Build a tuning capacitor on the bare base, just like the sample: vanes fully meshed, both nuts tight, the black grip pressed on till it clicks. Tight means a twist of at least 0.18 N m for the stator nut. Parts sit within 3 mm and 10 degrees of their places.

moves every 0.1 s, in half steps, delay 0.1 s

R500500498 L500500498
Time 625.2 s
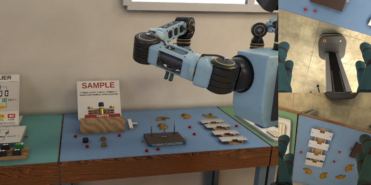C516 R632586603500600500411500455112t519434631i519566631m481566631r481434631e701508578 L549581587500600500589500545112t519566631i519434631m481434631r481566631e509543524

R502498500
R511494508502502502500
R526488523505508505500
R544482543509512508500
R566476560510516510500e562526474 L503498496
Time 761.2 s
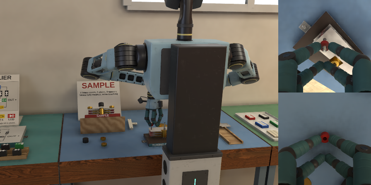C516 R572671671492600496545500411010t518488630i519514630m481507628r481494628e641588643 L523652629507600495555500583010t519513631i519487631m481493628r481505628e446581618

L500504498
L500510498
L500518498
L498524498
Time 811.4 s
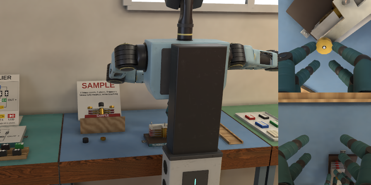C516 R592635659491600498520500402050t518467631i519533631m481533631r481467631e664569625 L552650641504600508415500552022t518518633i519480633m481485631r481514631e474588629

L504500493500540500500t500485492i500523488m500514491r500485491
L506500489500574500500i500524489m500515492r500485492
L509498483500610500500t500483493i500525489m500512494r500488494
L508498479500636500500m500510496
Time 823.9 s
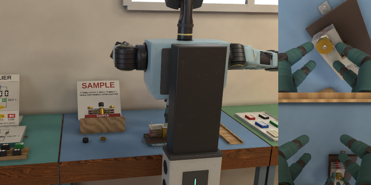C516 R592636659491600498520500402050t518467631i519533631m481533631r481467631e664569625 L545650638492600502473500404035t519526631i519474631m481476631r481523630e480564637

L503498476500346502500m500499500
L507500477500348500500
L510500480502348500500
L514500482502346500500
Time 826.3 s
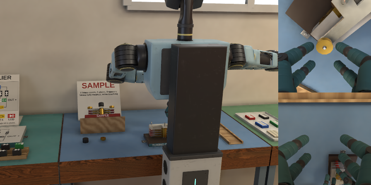C516 R592636659491600498520500402050t518467631i519533631m481533631r481467631e664569625 L552650641505600508417500555035t519525631i519475631m481475631r481525631e474588629

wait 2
L498498498500502500500t500494500i500507500m500506500r500493500
Lt500489500i500512500m500511500r500488500
Lt500489500i500512500m500511500r500488500
L500500498500506500500t500494500i500505500m500505500r500495500
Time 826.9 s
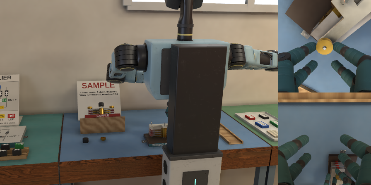C516 R592636659491600498520500402050t518467631i519533631m481533631r481467631e664569625 L552650641505600508417500556023t519519631i519480632m481481631r481518631e474588629

L503500496500526500500t500497498i500509496m500504498r500495497
L505500493500552500500t500491495i500518492m500511494r500488493
L507500487500590500500t500487494i500523489m500516492r500483491
L507498483500620500500r500486493
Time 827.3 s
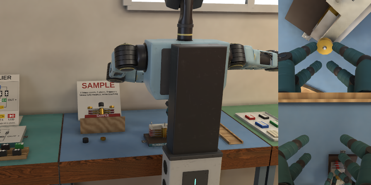C516 R592636659491600498520500402050t518467631i519533631m481533631r481467631e664569625 L553651640506600506427500569021t519519630i519482631m481490628r481508628e474587630

L506498479500642500500t500485495i500524490m500511496r500490496
L503498476500650500500i500523490m500510496
L499498475500654500500
L495498475500654500500
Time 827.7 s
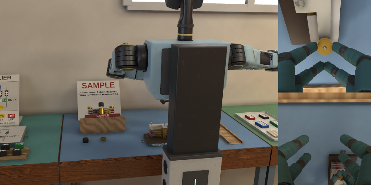C516 R592636659491600498520500402050t518467631i519533631m481533631r481467631e664569625 L554651637508600501495500600020t519518630i519482631m481494627r481505627e474583631

L489498475500654500500
L486498479498654500500
L481498482498654500500
L478498486500654500500
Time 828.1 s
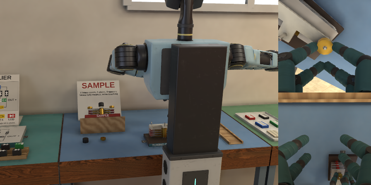C516 R592636659491600498520500402050t518467631i519533631m481533631r481467631e664569625 L553651634506600494572500569020t519518631i519482631m481494627r481505627e475578633

L475498491500654500500
L474498495500654500500
L476498499500654500500
L477498504500654500500
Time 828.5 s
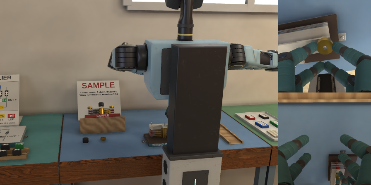C516 R592636659491600498520500402050t518467631i519533631m481533631r481467631e664569625 L549651632499600492600500491020t519518631i519482631m481494627r481505627e476574635

L480498510500654500500
L481498513500654500500
L487498516500654500500
L490498518500654500500
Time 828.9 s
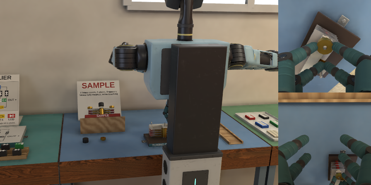C516 R592636659491600498520500402050t518467631i519533631m481533631r481467631e664569625 L546651634493600495558500419020t519518631i519482631m481494627r481505627e478570636

L494498519500654500500
L498498520500654500500
L504498519500654500500
L509498518500654500500
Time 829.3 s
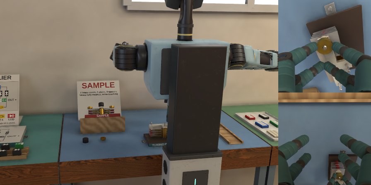C516 R592636659491600498520500402050t518467631i519533631m481533631r481467631e664569625 L545651638492600502477500403020t519518630i519482631m481494627r481505627e480566636

L511498514500654500500
L514498511500650500500
L515498507500630500500
L511498504500604500500
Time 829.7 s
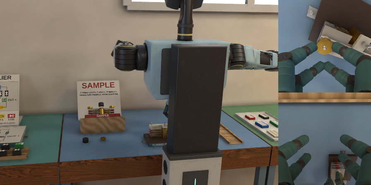C516 R592636659491600498520500402050t518467631i519533631m481533631r481467631e664569625 L548651641496600507412500453020t519518630i519482631m481494627r481505627e481562637

L508498502500566498500
hold
hold
L498498498500504500500
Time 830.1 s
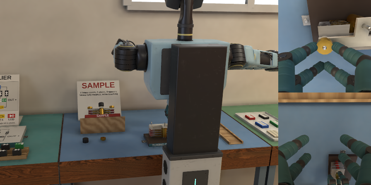C516 R592635659491600498520500402050t518467631i519533631m481533631r481467631e664569625 L549651641499600508401500488020t519518630i519482631m481494627r481505627e482561637

hold
hold
hold
L498498498500498500500t500493498i501512496m500505498r500495498
L496498497500492500500t500501500i500501500m500501500r500501500
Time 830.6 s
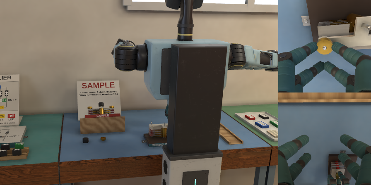C516 R592636659491600498520500402050t518467631i519533631m481533631r481467631e664569625 L549651641499600508401500489020t519518630i519482631m481494627r481505627e482561637

L494498497500474500500t500502500i500498500m500498500r500502500
L491498496500448500500t500504500i500496500m500496500r500504500
L485500493500412500500t500507500i500494499m500489501r500512501
L484500489500382500500t500507500i500494499m500487502r500514502
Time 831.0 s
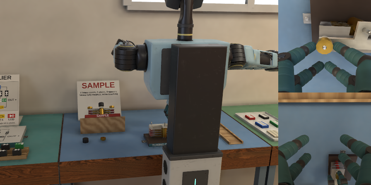C516 R592636659491600498520500402050t518467631i519533631m481533631r481467631e664569625 L548651641498600508404500472027t519521631i519478632m481491628r481508627e481561637

L483500484500362500500t499503500i500497500m500487503r500513503e496512499
L485500481500354500500r500509502
L488498479502352500500m500494502r500506502
L490498478500350500500t500499500
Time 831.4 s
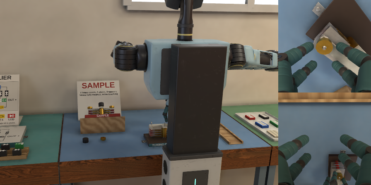C516 R592636659491600498520500402050t518467631i519533631m481533631r481467631e664569625 L546651639493600504449500414036t518526631i519474631m481478630r481522630e481563637

L494500476500350500500
L499500475500350500500
L505500476500350500500
L510500480500350500500
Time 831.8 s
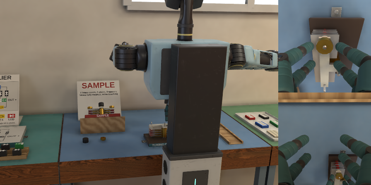C516 R592635659491600498520500402050t518467631i519533631m481533631r481467631e664569625 L545651636492600497529500404035t519525631i519475631m481476631r481524631e479567636

L514500482500350500500
L515500485500350500500
L519500487500350500500
L520498492500350500500
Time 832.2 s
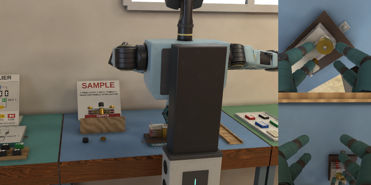C516 R592636659491600498520500402050t518467631i519533631m481533631r481467631e664569625 L548651633497600492590500457035t519525631i519475631m481475631r481524631e477571635

L521500498500350500500
L520498502500350500500
L517500505500350500500
L517498509500350500500
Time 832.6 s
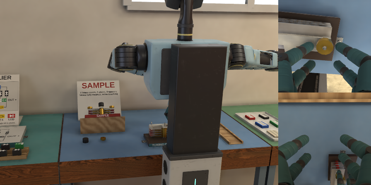C516 R592636659491600498520500402050t518467631i519533631m481533631r481467631e664569625 L551651633503600492592500538035t519525631i519475631m481475631r481524631e476575634

L514500513500350500500
L511500516500350500500
L506500520500348500500
L500500518500348500500
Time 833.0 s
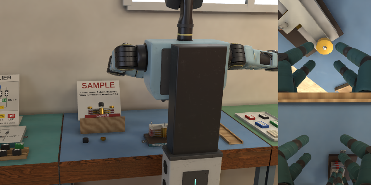C516 R592635659491600498520500402050t518467631i519533631m481533631r481467631e664569625 L554651635508600497534500594035t519525631i519475631m481475631r481525631e475580633

L496498520500350500500
L493500517500350500500
L489500516502350500500e496528487
L485500515502354500500e498528487
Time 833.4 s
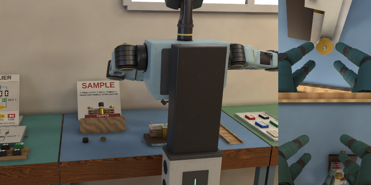C516 R592635659491600498520500402050t518467631i519533631m481533631r481467631e664569625 L554651639507600503452501588035t519525631i519475631m481475631r481525631e474585631

L484500511502372500500e498524487
L487500506500398500500
L491498502500436500500
L494500499
